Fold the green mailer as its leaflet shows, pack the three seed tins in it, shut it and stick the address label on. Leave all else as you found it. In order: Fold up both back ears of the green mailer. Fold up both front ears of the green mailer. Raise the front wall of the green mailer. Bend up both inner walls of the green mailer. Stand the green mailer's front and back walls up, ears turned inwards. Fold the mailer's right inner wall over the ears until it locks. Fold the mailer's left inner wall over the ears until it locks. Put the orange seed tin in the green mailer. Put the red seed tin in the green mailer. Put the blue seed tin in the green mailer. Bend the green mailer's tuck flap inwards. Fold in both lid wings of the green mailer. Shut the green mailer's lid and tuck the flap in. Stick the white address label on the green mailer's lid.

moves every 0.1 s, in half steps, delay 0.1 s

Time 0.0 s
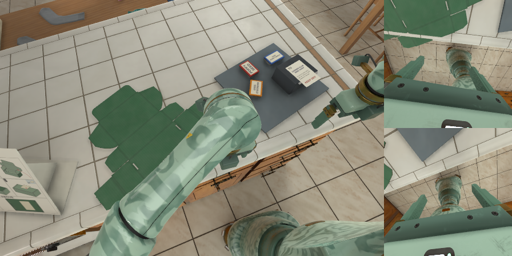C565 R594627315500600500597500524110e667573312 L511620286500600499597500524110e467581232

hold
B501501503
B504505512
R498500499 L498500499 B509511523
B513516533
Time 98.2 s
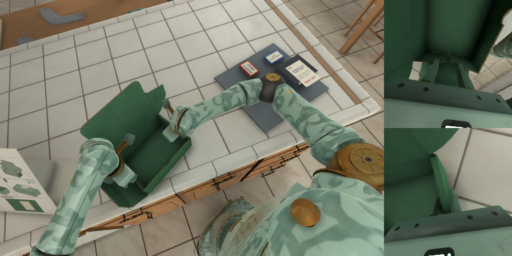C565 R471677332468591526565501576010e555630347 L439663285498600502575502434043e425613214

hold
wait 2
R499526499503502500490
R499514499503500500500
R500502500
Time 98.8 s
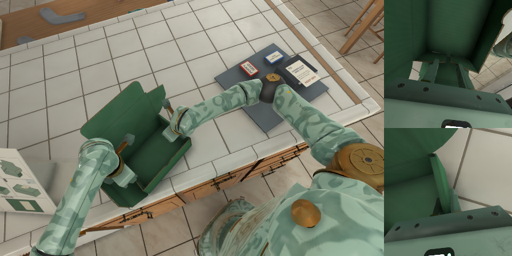C565 R471677332468591526565501576010e555630347 L439663285498600502576502435043e425613214

R500492500
R500490500
R497492500
hold
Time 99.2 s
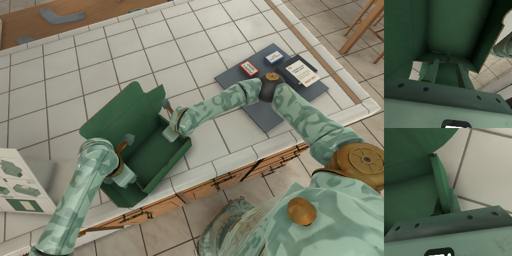C565 R472676331469591527564499577009e555629347 L439663285498600502575502434042e425613214

hold
R497502500501500504504
R499508501
R499512501501502504500
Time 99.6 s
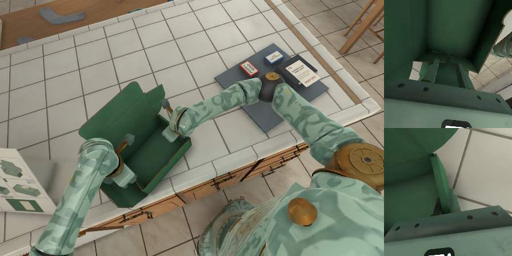C565 R472677331469591526564500577009e555630347 L439663285498600502575502434043e425613214

R499514501
R499518501
R499524501
R500528503
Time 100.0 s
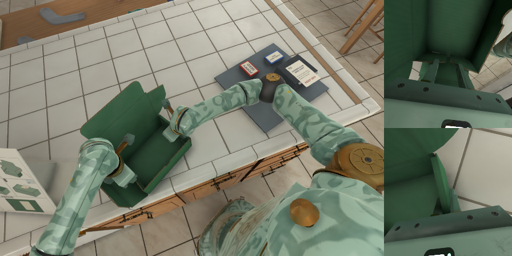C565 R472677332468591526564500577009e556630347 L439663285498600502575502434043e425613214

R500534503
hold
R500534503501500501504
hold
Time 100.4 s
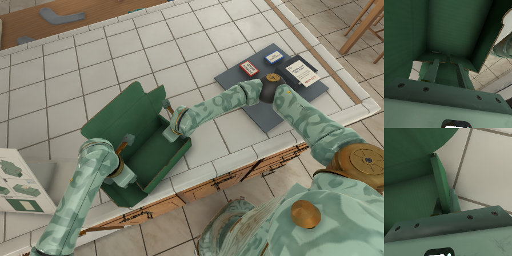C565 R472677332468591526564500577009e556630347 L439663285498600502576502435042e425613214

hold
hold
hold
R499524501 L496462496503478492493
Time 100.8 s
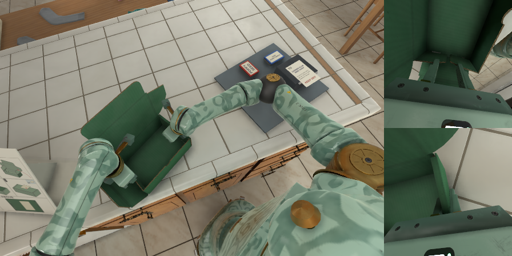C565 R472677332468591526564501577009e556630347 L439663285498600502576502435042e425613214

R499516501503502503507 L492418491507452484473
R499508501 L482412487510432479500
R499502501 L473432482513422473485
L465448470511418469500
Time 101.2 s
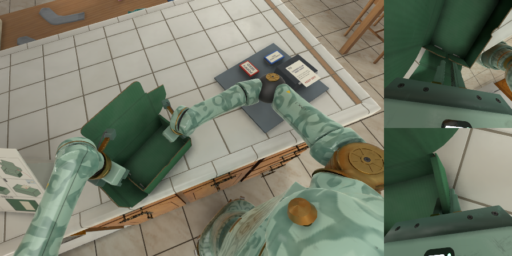C565 R472677332468591526564501577010e556630347 L436648283509599509595495469002e423604205

L456460456509418466500
L444478440504420465500
R500504500503500500500 L437496428503424463500
L442518433502426462500
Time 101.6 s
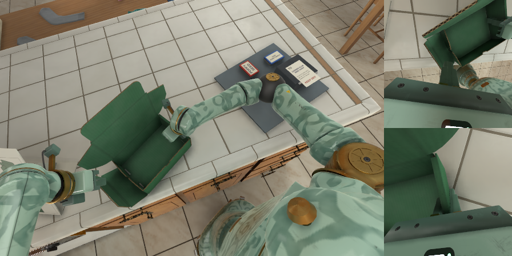C565 R471677332468591526564501576010e556630347 L427641274521595523594474521000e422602191

L458540452499432462500
L497566497497448469500
L530578538499466482512
R501504501 L538548550497484511500
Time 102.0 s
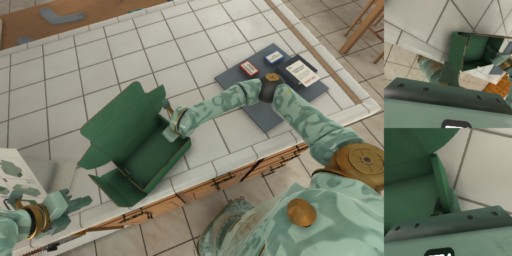C565 R471677332468591527564500577010e556630347 L420650265531588536562453562000e423608177

L532510544496494535518
L531488540501498538500
L532488541506498531513
L532496541506498528500
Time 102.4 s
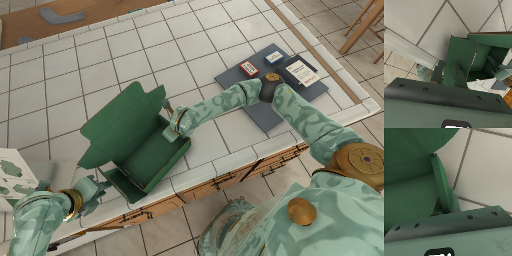C565 R471677332468591527564500577010e556630347 L427655276510592538565465568035e422607184

L531504540508498528515
L531512540510498530500
L527516535508496528500
L517510523506498517500
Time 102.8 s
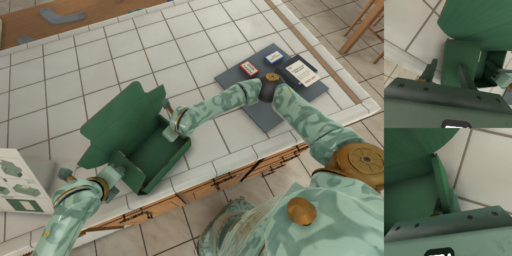C565 R471677332468591527564500577010e556630347 L433655284491590542569475568051e422607190

L507504507503500506500
hold
hold
hold
